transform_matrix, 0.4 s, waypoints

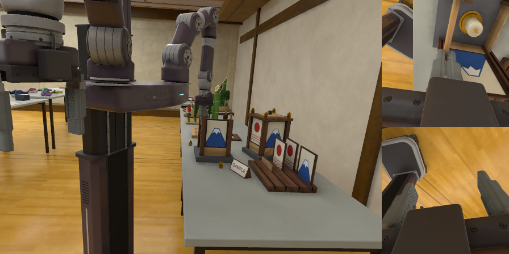R 238 -499 350, 0 0 -100, 0 -100 0, 94. L 93 430 218, 0 0 -100, 87 49 0, 4. Base. Camera 570 -701 443, -42 88 -22, 89 44 5
right matrix: 1.000 0.000 -0.001 0.238 0.000 -1.000 0.002 -0.499 -0.001 -0.002 -1.000 0.350; gripper: 0.094
left matrix: -0.487 0.874 0.001 0.093 0.874 0.487 0.004 0.430 0.003 0.003 -1.000 0.218; gripper: 0.004
base: 0.000 0.000 0.000

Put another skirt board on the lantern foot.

right matrix: 1.000 0.000 -0.001 0.238 0.000 -1.000 0.001 -0.499 -0.001 -0.001 -1.000 0.350
left matrix: -0.487 0.873 0.004 0.092 0.873 0.487 0.009 0.430 0.006 0.008 -1.000 0.152; gripper: 0.000
